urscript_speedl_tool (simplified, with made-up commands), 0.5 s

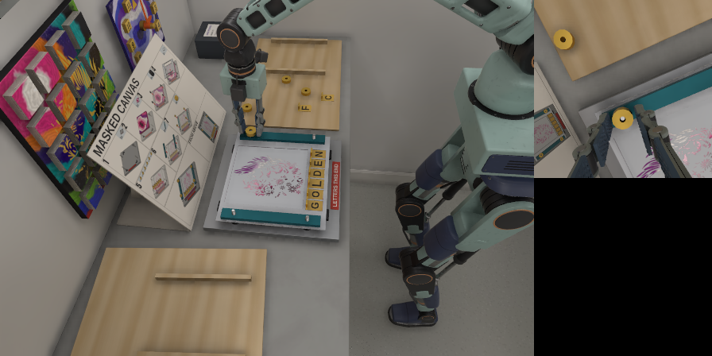R -88 720 745, 1 100 0, 96 -1 -28, 36. Base. Camera 799, -5 78 62, 100 6 0

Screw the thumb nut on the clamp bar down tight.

speedl(in_tool([-0.001, 0.000, 0.000, 0.00, -0.01, -2.06]), a=5)
rq_move(188)
set_base([0.000, 0.000, 0.000])
